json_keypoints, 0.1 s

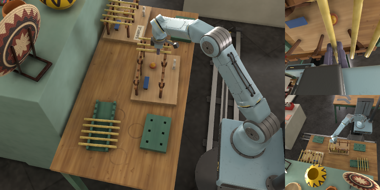R 562 -386 168, 0 0 -100, 6 -100 0, 11. Base. Camera 453 585 1294, 11 -52 -85, -98 -19 0
{"arm": {"points": [562.0, -386.1, 287.6, 560.9, -370.5, 167.7, 562.8, -401.1, 167.6]}, "base": [0.0, 0.0, 0.000]}

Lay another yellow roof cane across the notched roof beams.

{"arm": {"points": [562.8, -385.8, 279.6, 562.2, -375.6, 159.7, 563.5, -395.6, 159.6]}}
